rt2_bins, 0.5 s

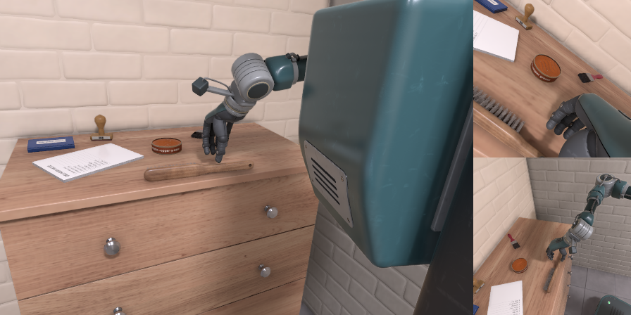R 468 182 49, -1 7 -100, 95 32 1, 38, tips 15 20 124, 21 74 125, 4 74 125, -13 74 122, -28 75 109. Camera -243 255 310, 92 -17 -35, -16 -99 6

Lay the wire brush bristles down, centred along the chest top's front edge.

0 120 123 117 117 126 111 147 128 128 128 128 128 128 128 128 128 128 128 128 128 128 128
